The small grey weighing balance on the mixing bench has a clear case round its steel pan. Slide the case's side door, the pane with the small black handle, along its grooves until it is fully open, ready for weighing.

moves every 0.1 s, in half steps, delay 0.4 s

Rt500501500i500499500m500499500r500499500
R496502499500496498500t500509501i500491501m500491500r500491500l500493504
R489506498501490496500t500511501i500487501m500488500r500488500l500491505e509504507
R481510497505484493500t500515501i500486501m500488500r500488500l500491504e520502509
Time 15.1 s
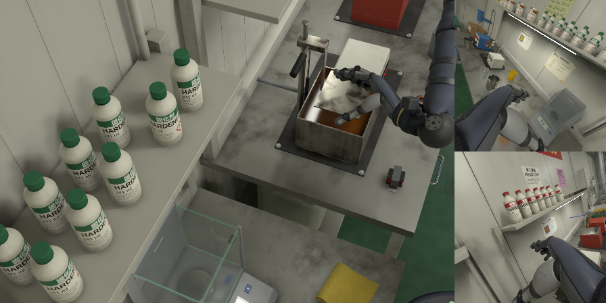C553 R547738464411542519508474596096t515488623i521606624m504606625r487607622l472604602e616707501 L566772342442543569575496566096t515512623i521394624m504394625r487393622l472396602e645800270

R477514496505478491500t500513500i500488500m500488500r500488500l501490504e519514519
R473518496504474487500t500513500i500489500m500488500r500488500l501492503e512532537
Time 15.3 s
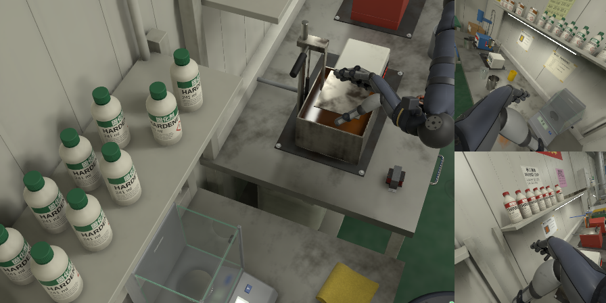C553 R547739464411543518507474596096t515491624i521603625m504604625r487604622l472603603e616708501 L566772342442543569575496566096t515512623i521394624m504394625r487393622l472396602e645800270

R469524497506470485500t500512500i500489500m500488500r500488500l500490502
R467526499506468485500t500506500i500495500m500494500r500495500l500494500
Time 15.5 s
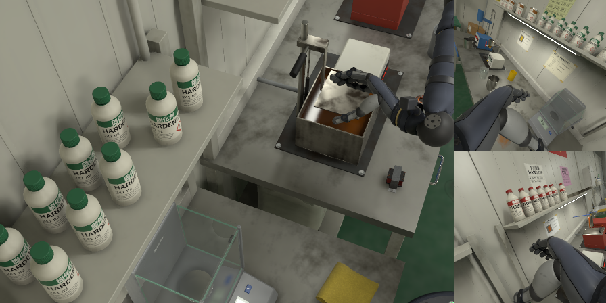C553 R545740463412545513500472596079t515499624i521593626m504595625r488595622l472596607e618708502 L566772342442543569575496566096t515512623i521394624m504394625r487393622l472396602e645800270

R469528497506468487500t500503500i500496500m500495500r500495500
R471528497506468487500t500499500m500499500r500497500l500496499
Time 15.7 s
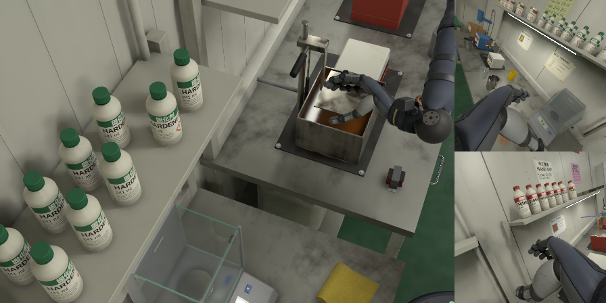C553 R542742462413549505489471595064t515508624i521585626m504588625r488588622l472591609e619711505 L566772342442543569575495566096t515512623i521394624m504394625r487393622l472396602e645800270

R471530497506468487500t500510499i500493499m500497499e499578545
R471530497506468487500t500502500i500499500m500498500e496582541
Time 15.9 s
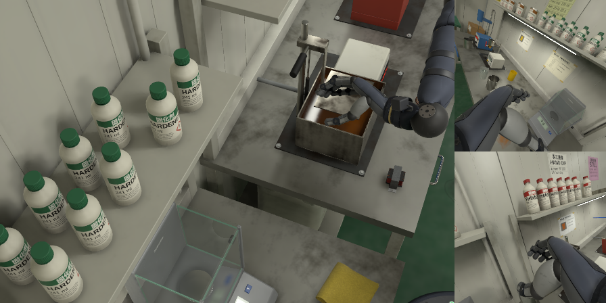C553 R538745461416554496476470592052t515514624i521580626m504581625r488582622l473584610e619717511 L566772342442543569575495566096t515512623i521394624m504394625r487393622l472396602e645800270

R473532496506468485500t501511499i500494500m500496500e503566530
R473532496506468485500t500497500i500503500m500499500
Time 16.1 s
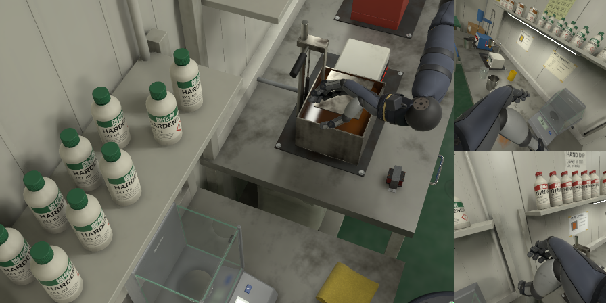C553 R535748461420558487463469588050t515514624i521579626m504580625r488580622l473583609e620724515 L566772342442543569575495566096t515512623i521394624m504394625r487393622l472396602e645800270

R475534496508468487500i500502500
R475534496508468487500m500501500
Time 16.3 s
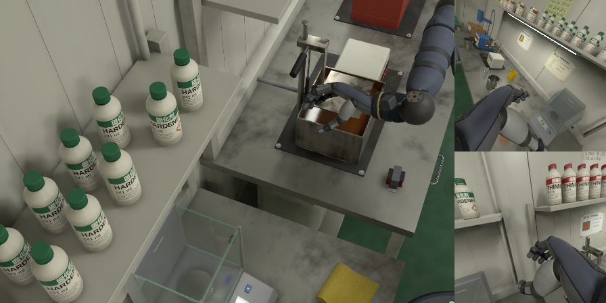C553 R532752460425563479451469582043t515519624i521575625m504579625r488579622l473580609e619734520 L566772342442543569575495566096t515512623i521394624m504394625r487393622l472396602e645800270

R475534496506468485500
R473538496506468485500
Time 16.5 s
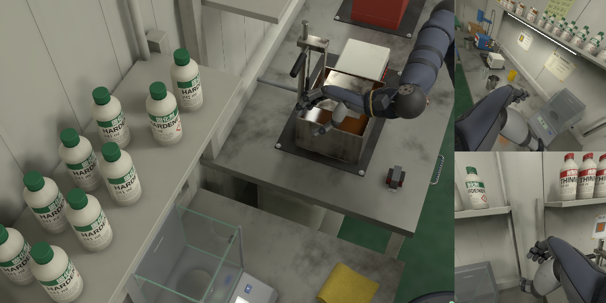C553 R529756459432568471440471574039t516522624i521574625m504577625r488579622l473580609e620739522 L566772342442543569575496566096t515512623i521394624m504394625r487393622l472396602e645800270

R469544495506468487500
R462558490504474489500
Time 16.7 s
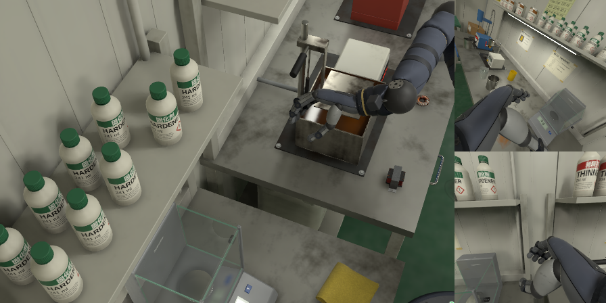C553 R527760458440572465429472565045t515517624i521577625m504578625r488579622l473580609e622740523 L566772342442543569575496566096t515512623i521394624m504394625r487393622l472396602e645800270

R455574483503480491500
R450584478503488493500
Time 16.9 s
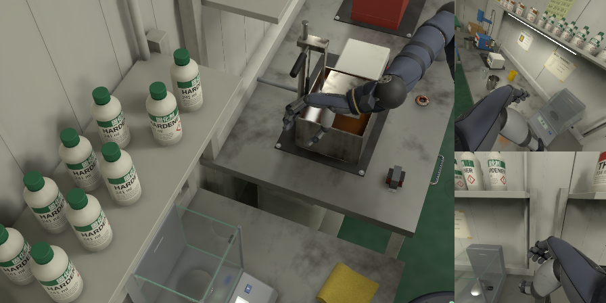C553 R524764457449576460420475555046t515516624i521577625m504578625r488579622l473580609e623741523 L566772342442543569575496566096t515512623i521394624m504394625r487393622l472396602e645800270

R449586474
R451584469
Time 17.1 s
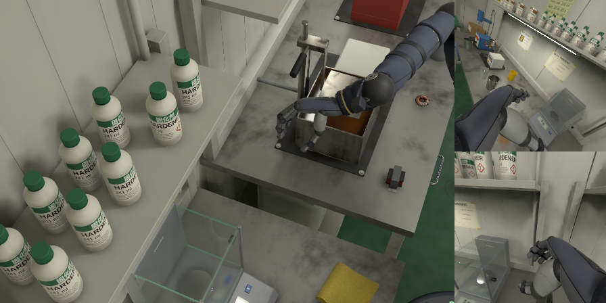C553 R520770456456579456414478546046t515516624i521577625m504578625r488579622l473580609e620743523 L566772342442543569575496566096t515512623i521394624m504394625r487393622l472396602e645800270

R452580463
R450574455
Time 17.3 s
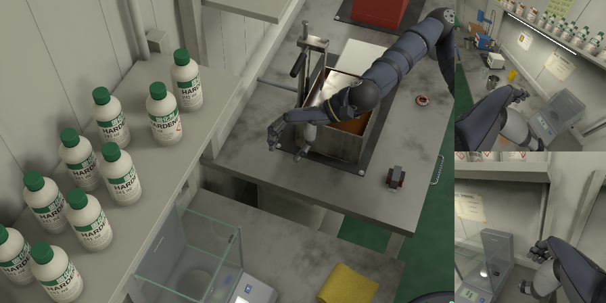C553 R515780454461580455411479540046t515516624i521577625m504578625r488579622l473580609e613749523 L566772342442543569575496566096t515512623i521394624m504394625r487393622l472396602e645800270

R447570450
R449566449e445600448
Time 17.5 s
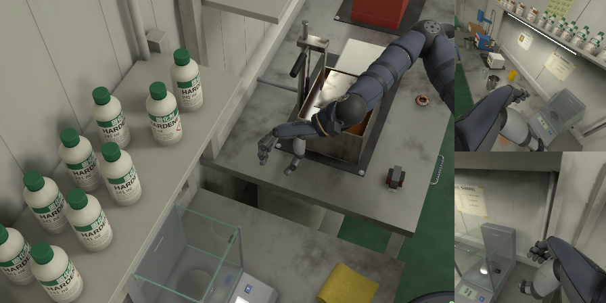C553 R509789450462581455411480540046t515516624i521577625m504578625r488579622l473580609e605760522 L566772342442543569575495566096t515512623i521394624m504394625r487393622l472396602e645800270

R456558450e453574449
R465546457
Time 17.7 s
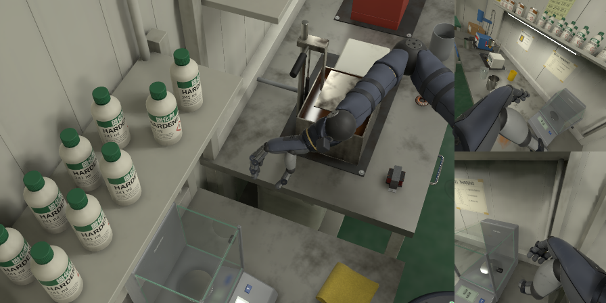C553 R504797446461581455411480540046t515516624i521577625m504578625r488579622l473580609e597774518 L566772342442543569575496566096t515512623i521394624m504394625r487393622l472396602e645800270

R475538468
R485524482
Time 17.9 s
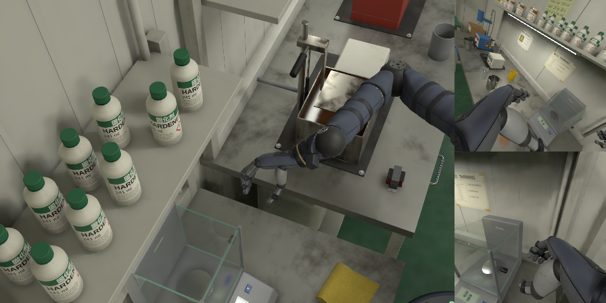C553 R498805440462581455411480540046t515516624i521577625m504578625r488579622l473580609e591786513 L566772342442543569575495566096t515512623i521394624m504394625r487393622l472396602e645800270

R495510495
hold
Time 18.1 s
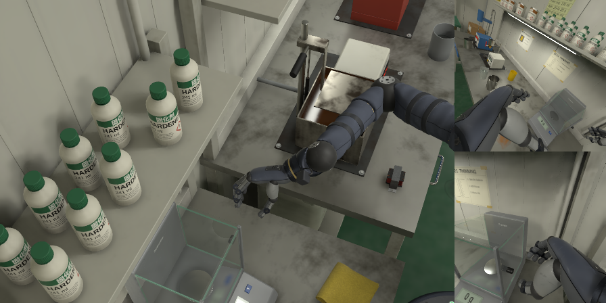C553 R494811435461581455411480540046t515516624i521577625m504578625r488579622l473580609e587792507 L566772342442543569575495566096t515512623i521394624m504394625r487393622l472396602e645800270

hold
hold
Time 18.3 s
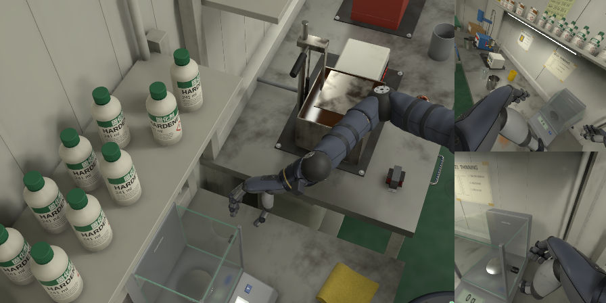C553 R492814432461581455411480540046t515516624i521577625m504578625r488579622l473580609e585795505 L566772342442543569575495566096t515512623i521394624m504394625r487393622l472396602e645800270

hold
R491512495t500505500i500495500m500495500r500495500l500493500
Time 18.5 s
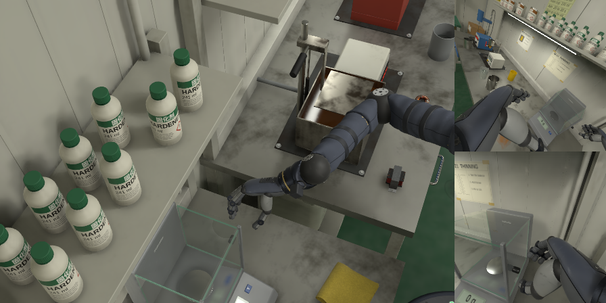C553 R492814432461581455411480541046t515516624i521577625m504578625r488579622l473580609e585795505 L566772342442543569575496566096t515512623i521394624m504394625r487393622l472396602e645800270

R480526489
R475536484i500495500m500495500r500495500l500493500
R477538483t500504500i500495500m500495500r500495500l500494500
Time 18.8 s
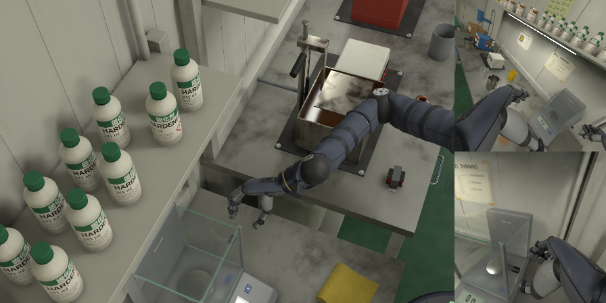C553 R492814432461581455411479541046t515516624i521577625m504578625r488579622l473580609e585795505 L566772342442543569575496566096t515512623i521394624m504394625r487393622l472396602e645800270

R481534485i500495500m500495500r500495500l500495500
R484528486t500503500i500495500m500495500r500495500l500495500
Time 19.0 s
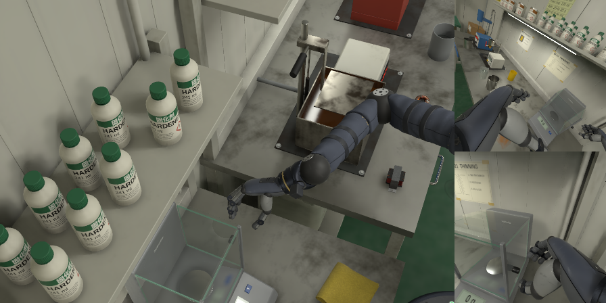C553 R491816432461581455411480541042t515518624i521575625m504575625r488576622l472576609e584797503 L566772342442543569575496566096t515512623i521394624m504394625r487393622l472396602e645800270

R488522490t500503500i500495500m500495500r500495500l500495500
R494514491t500503500i500495500m500495500r500495500l500495500
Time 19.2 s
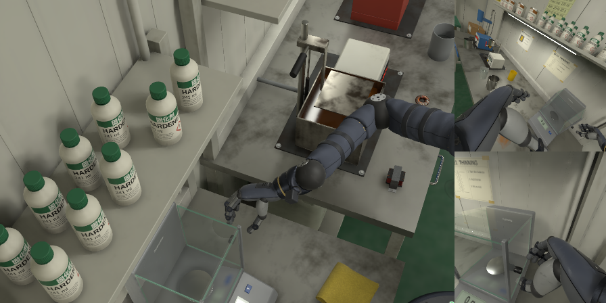C553 R488820430461581455411480540036t515521624i521572625m504573625r488574622l472573609e583800500 L566772342442543569575495566096t515512623i521394624m504394625r487393622l472396602e645800270

R497506496t500504500i500495500m500495500r500495500l500495500
R498502498t500504500i500495500m500495500r500495500l500496500
